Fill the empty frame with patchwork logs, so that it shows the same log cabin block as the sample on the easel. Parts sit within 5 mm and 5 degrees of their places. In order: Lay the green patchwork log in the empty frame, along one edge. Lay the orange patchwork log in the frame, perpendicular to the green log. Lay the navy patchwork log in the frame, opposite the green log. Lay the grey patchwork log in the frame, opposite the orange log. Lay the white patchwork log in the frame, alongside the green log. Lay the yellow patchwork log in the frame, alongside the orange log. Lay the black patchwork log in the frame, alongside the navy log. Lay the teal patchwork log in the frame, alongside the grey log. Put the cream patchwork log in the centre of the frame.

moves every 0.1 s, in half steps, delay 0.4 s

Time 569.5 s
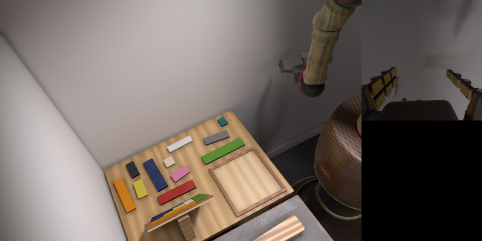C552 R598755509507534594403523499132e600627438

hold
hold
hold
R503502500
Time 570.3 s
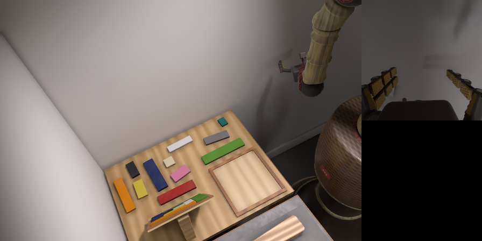C552 R597755510507534594403523499132e600628439

R502544499e495548504
R502542499e498546501
R503540497e500544500
R503540497e500542500
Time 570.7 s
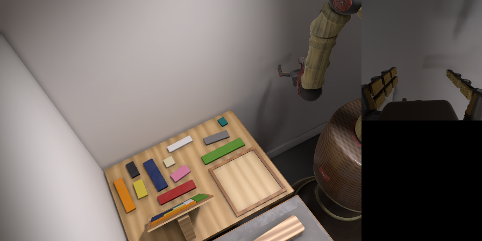C552 R597763510507534594403523499132e599634439

R503536500e500540500
R503534500e500538500
R502534499e500538500
R502528499e503532495
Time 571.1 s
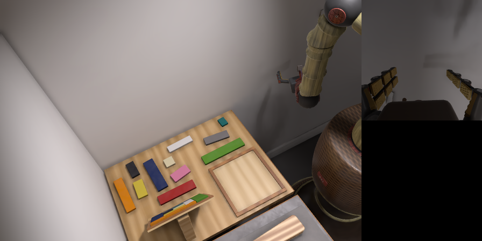C552 R597773510507534594403523499132e599644440

R502514499e508518494
hold
hold
hold
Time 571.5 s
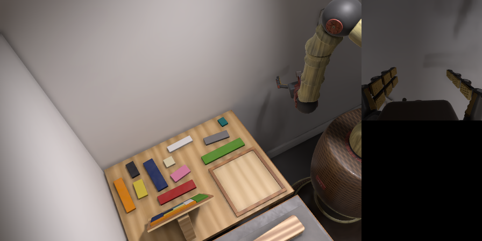C552 R597782510507534594403523499132e599653440

hold
R502498496498500501460
R494498489495500507460
R482500481490502513460
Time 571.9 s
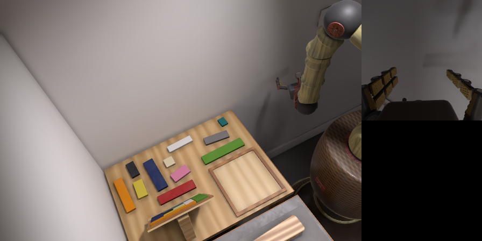C552 R597782510507534594403523499132e600655439

R469502469482504522500
R456504456474504532500
R440508443466508541500
R426508432457510546460
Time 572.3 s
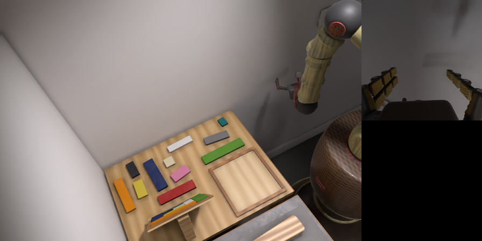C552 R596783509506537593402520499132e600654438

R418510425450514549460
R413510424446518550460
R412510422442518546460
R409510422440520544500
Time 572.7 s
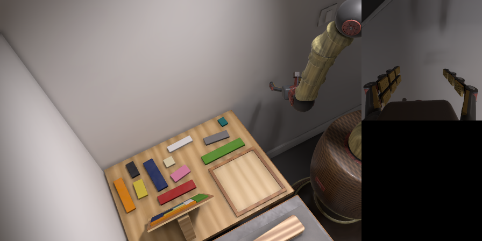C552 R585785499500555583400494503114e604646429

R411512423439522540500
R412512425438522538500
R410512426436522535500
R412512425434522534500
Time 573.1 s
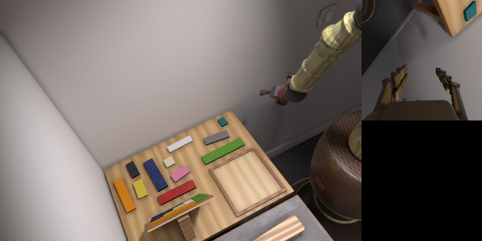C552 R566788482485581557410465526077e611637421

R412514425433522529500
R412514425432524528500e447528552
R412516425429524525500e444544554
R415516425430520522500e436556558
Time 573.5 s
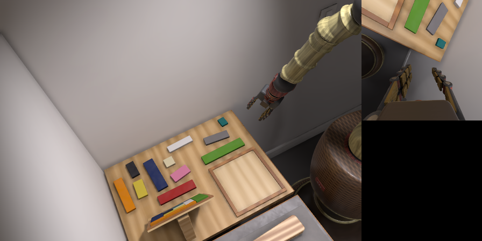C552 R546791465469593521428463558060e610634423

R420512431434518518500e432562556
R427514436438516513500e433566550
R440510446448514509500
R454508457460510505500
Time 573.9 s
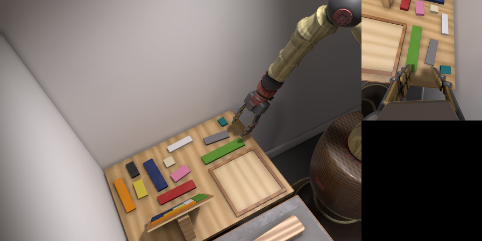C552 R526795449453586483446487583060e598640433

R471504472471506503500
R483502483483504501500
R494498492491502502500
hold
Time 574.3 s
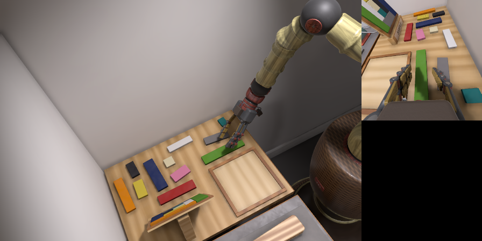C552 R510798436443570456457520588060e585652443

R503498500
hold
hold
hold
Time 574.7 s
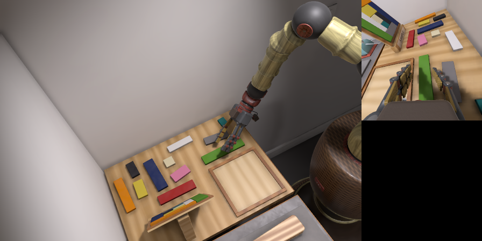C552 R507799433442564450459530586060e580657445

R503496497
R506494498
hold
hold
hold
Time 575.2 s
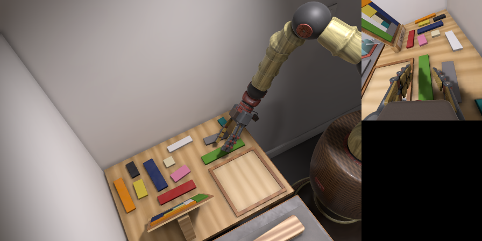C552 R507799433442564450458529586060e580657446

R500512500
R503528500500502497500
R503532500
R502526499500500500474
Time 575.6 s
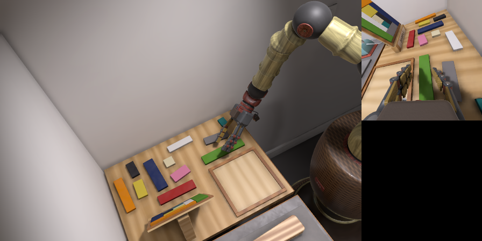C552 R507799433442564450458529586060e580657445

R502516499
R503508500
hold
hold
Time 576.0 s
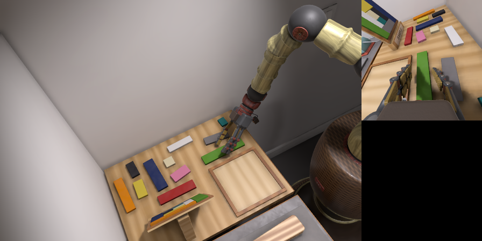C552 R507805433442565450459530586060e578661447

hold
hold
hold
R503492497
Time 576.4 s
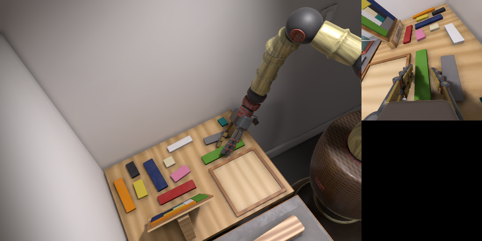C552 R507807433442564450459530586048e576663448

R503486497500500500490
R502476499
R503470497
R512474480
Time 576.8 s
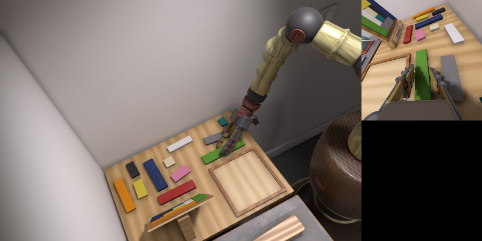C552 R507807433442565450459530586042e576663448

R524480460
R536480437
R543478420500498500500
R553478404
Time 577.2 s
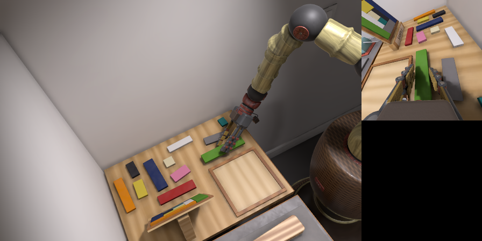C552 R508802433442565450459530586042e578660447

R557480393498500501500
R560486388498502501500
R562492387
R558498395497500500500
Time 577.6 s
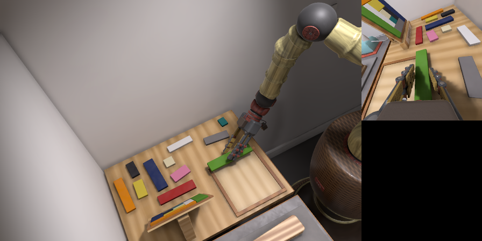C552 R515799418442565450459529586042e581654439

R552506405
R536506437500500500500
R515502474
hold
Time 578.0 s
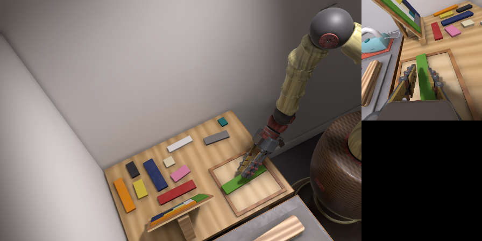C552 R528797394441565451460529587032e586649424

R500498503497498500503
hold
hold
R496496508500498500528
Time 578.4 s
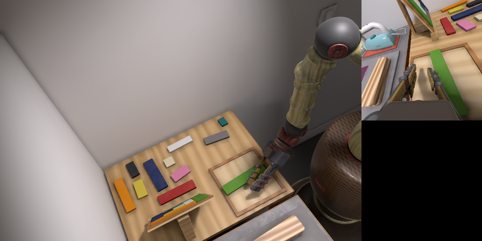C552 R534798383441565452461529587032e586649414

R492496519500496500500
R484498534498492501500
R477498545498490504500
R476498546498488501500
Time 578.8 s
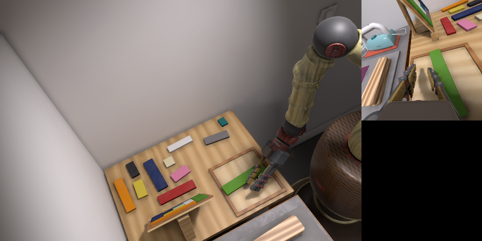C552 R534798383442565451460530587035e586649415

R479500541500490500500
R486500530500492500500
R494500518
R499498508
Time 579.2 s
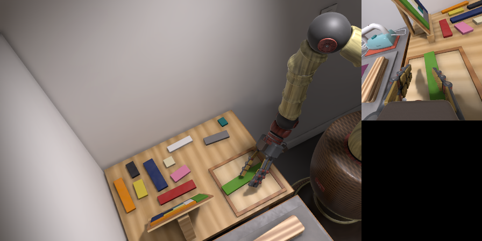C552 R530798391444563446454531584060e584651422

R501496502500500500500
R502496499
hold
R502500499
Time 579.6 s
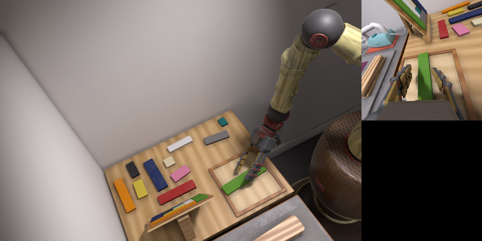C552 R527799397447563443450531581060e582652428

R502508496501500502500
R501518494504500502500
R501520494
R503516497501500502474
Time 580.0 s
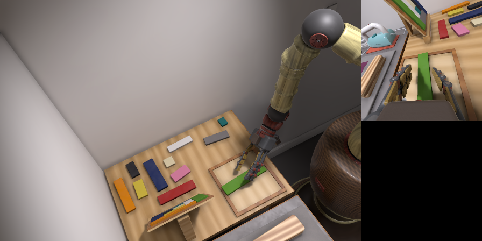C552 R527799397447563443450531581060e582652429

R503510500
R501506502
R502502499
hold
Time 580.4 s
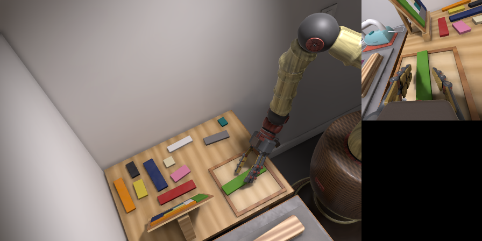C552 R526803396447564444450529581060e580655428

hold
hold
hold
R502492499
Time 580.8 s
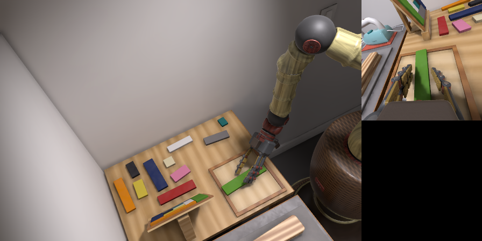C552 R526805396447564444450529581052e578657429

R502486499
R503476500
R505472496
R512476483500504497500
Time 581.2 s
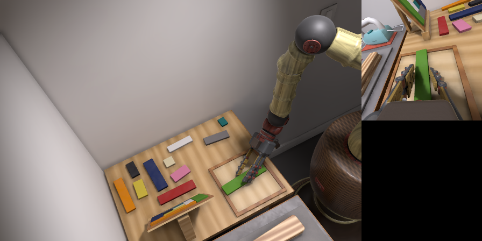C552 R526805396447564444450529581042e578657429

R521484462500506497500
R531490443500508497500
R539492431500510497500
R540496436502510499500
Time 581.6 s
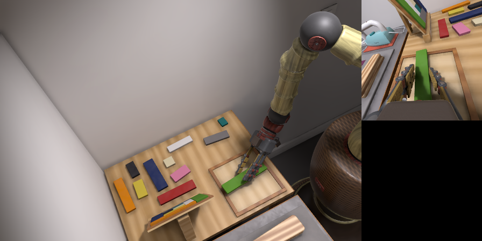C552 R527800396447564445450529582042e581654428

R533500449500506500500
R522502467
R513502481497502500500
R506498492
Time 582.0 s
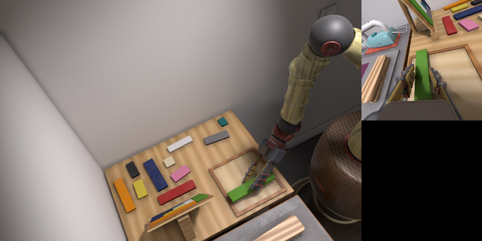C552 R533799383444566449457530585042e584650417

R503498497500500500500
hold
hold
hold
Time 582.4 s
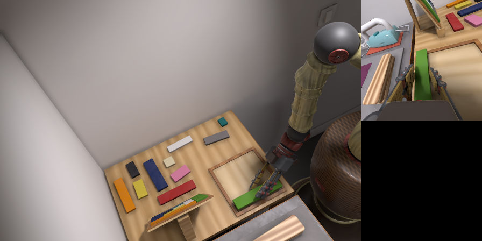C552 R538800377443566450460530586042e585650410

hold
R502504506502500499500
R504512507503500497500
R502514506
R501514502
R499508498
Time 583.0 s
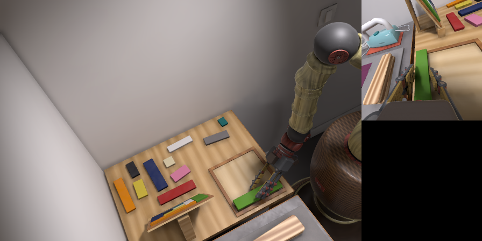C552 R537800377443566451460530586042e585650410

R497502497
R499500498
R502502499498500504500
R502502499
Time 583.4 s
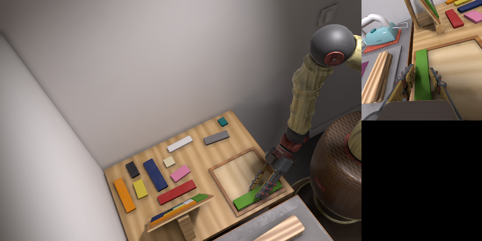C552 R538803378444567451460529587042e583653411

R503502497498500501510
R503500497500500500508
R503498500
hold
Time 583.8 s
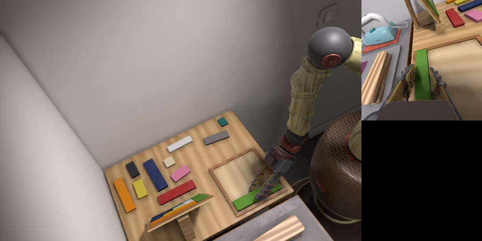C552 R537805377443566451460529587042e581654411

hold
hold
hold
hold
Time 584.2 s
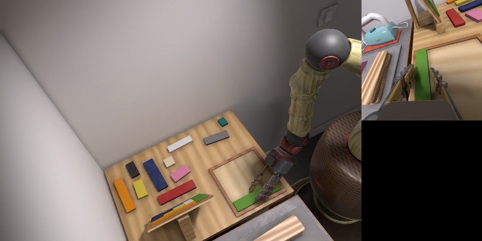C552 R537805377443566451459529587049e581655411

hold
R502492499
R503486500
R503478500
R498474501501500502506
R481478508507504505500
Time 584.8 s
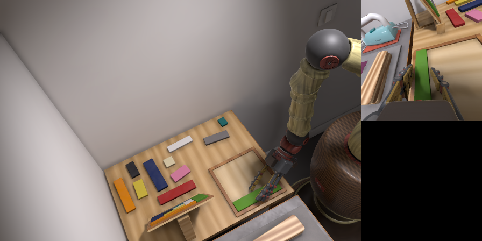C552 R537805377443566451459529587051e581655411

R459482516514512507500
R435482525519518510500
R417480532526520512500
R398478540530524514500
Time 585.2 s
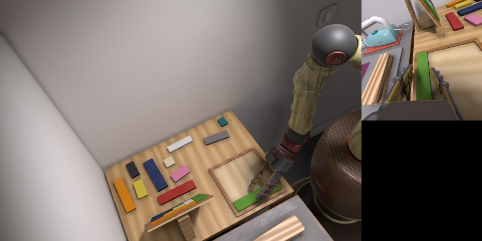C552 R537801377442566452460528587051e584652410

R385478546531528513500
R380478547532530510500
R376480545529532507500
R377482542525534505500
